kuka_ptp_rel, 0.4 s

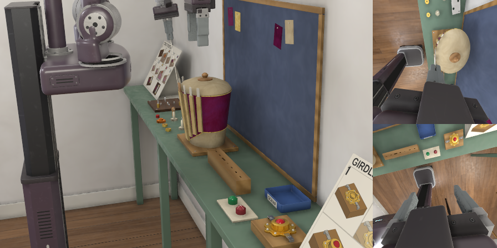R joints 15 1 -2 131 0 50 -15, 314 -258 525, 0 0 -100, 0 -100 0, 94. L joints 40 17 14 108 11 39 29, 364 409 444, 11 -6 -99, 97 -22 12, 1. Torso joints 934. Base. Camera -20 -1634 726, 20 93 -30, 98 -22 -3

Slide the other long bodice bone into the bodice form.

R: PTP_REL {A1 -0.08, A2 0.07, A3 0.00, A4 -0.07, A5 -0.02, A6 0.02, A7 0.09}
L: PTP_REL {A1 -0.58, A2 2.81, A3 2.03, A4 -0.49, A5 1.11, A6 -4.32, A7 -0.82}
L: GRIP(0.0)
